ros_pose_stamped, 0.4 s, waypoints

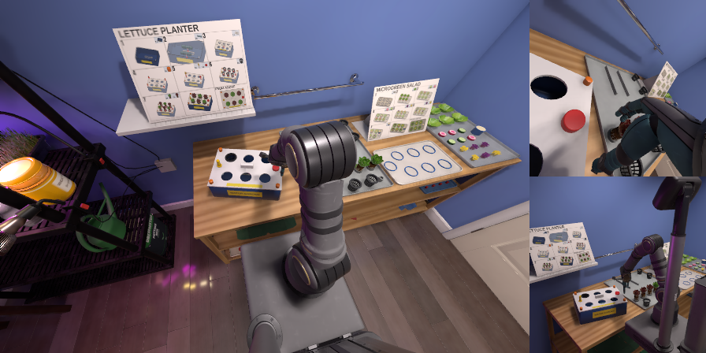R 458 -68 897, 1 0 -100, 61 -80 1, 72, tips 12 -3 104, 20 82 106, 6 81 105. Base. Head -13 55. Camera 10 142 1517, 56 -13 -82, -23 -97 0
pose: {position: {x: 0.4582, y: -0.0684, z: 0.8971}, orientation: {x: 0.948, y: 0.319, z: 0.007, w: 0.001}}
gripper: {position: 0.0718}
thumb: {thumb_x: 0.0123, thumb_y: -0.0028, thumb_z: 0.1045}
index: {index_x: 0.0198, index_y: 0.0820, index_z: 0.1056}
middle: {middle_x: 0.0056, middle_y: 0.0811, middle_z: 0.1053}
base: {forward: 0.0000, left: 0.0000, turn_left: 0.000}
head: {pan: -0.231, tilt: 0.956}

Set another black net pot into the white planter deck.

pose: {position: {x: 0.3871, y: -0.1762, z: 0.8831}, orientation: {x: 0.990, y: 0.140, z: 0.004, w: 0.002}}
gripper: {position: 0.0716}
thumb: {thumb_x: 0.0124, thumb_y: -0.0028, thumb_z: 0.1045}
middle: {middle_x: 0.0055, middle_y: 0.0813, middle_z: 0.1053}
